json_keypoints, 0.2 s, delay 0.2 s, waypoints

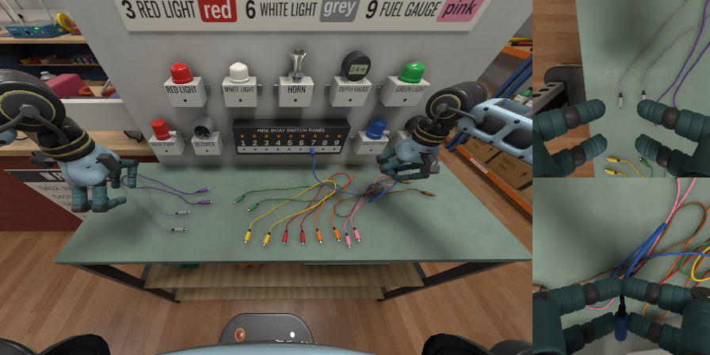R 475 -371 122, 2 -1 -100, 22 98 -1, 0, tips 19 -6 108, 19 7 108, -19 11 108, -19 -11 108. L 369 326 172, 0 0 -100, 100 1 0, 25, tips 19 20 109, 19 -21 109, -19 -21 109, -19 21 109. Base. Head 0 48. Camera 131 0 503, 67 0 -74, 0 -100 0
{"right": {"points": [472.8, -369.1, 241.7, 473.2, -380.5, 121.8, 477.5, -360.9, 121.6], "thumb": [18.6, -5.7, 108.2], "index": [18.6, 6.7, 108.0], "middle": [-18.6, 11.2, 107.7], "ring": [-18.6, -11.3, 107.8]}, "left": {"points": [369.2, 326.8, 292.0, 391.6, 326.5, 172.0, 346.9, 326.2, 172.0], "thumb": [18.6, 20.3, 109.2], "index": [18.6, -20.6, 108.8], "middle": [-18.6, -20.5, 108.8], "ring": [-18.6, 20.6, 108.8]}, "base": [0.0, 0.0, 0.000], "head": [-0.001, 0.838]}

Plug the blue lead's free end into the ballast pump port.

{"right": {"points": [525.1, -352.3, 223.6, 528.3, -361.9, 103.6, 528.3, -341.9, 103.6], "thumb": [18.6, 1.4, 103.0], "index": [18.6, -4.3, 100.0], "middle": [-18.6, 1.0, 100.5], "ring": [-18.6, -1.0, 100.4]}, "left": {"points": [369.2, 326.8, 292.1, 391.3, 326.0, 172.1, 347.2, 326.3, 172.1], "thumb": [18.6, 20.3, 109.3], "index": [18.6, -20.1, 109.4], "middle": [-18.6, -20.1, 109.4], "ring": [-18.6, 20.1, 109.4]}, "base": [-0.1, -0.1, 0.000], "head": [-0.018, 0.828]}
